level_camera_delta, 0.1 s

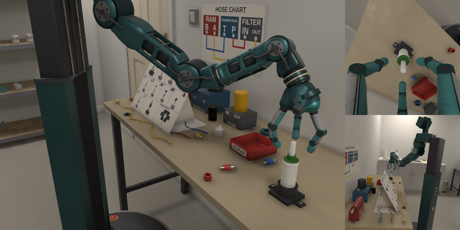R 314 355 719, 1 100 0, -59 1 81, 73, tips 0 -45 153, 39 22 152, -39 22 152. Base. Camera 527, -1 36 93, 100 2 0

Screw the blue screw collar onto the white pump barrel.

R503475521497498491499t500500499i500500500m500500500 B500500500
